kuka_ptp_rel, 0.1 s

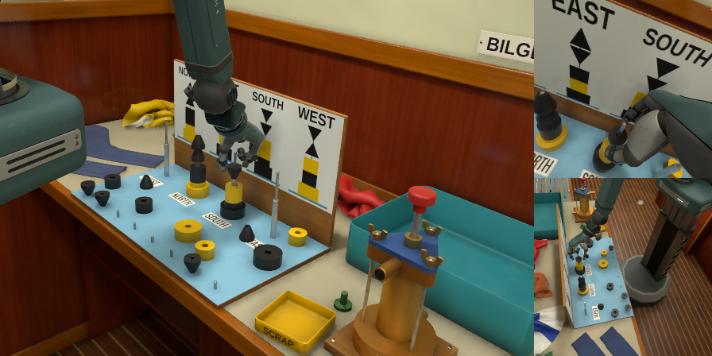R joints 2 63 98 -21 34, 666 5 955, 15 33 -93, 88 -48 -3, 25, tips 15 19 124, 15 75 126, 6 43 73. Torso joints 868. Camera -267 -483 1400, 83 37 -41, 43 -90 6

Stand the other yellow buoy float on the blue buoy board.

PTP_REL {A1 0.99, A2 -0.67, A3 1.90, A4 -1.70, A5 0.91}
GRIP(38.5)
SET_thumb({thumb_x 0.0, thumb_y -7.0, thumb_z 0.0})
SET_index({index_x 0.0, index_y 6.0, index_z 0.0})
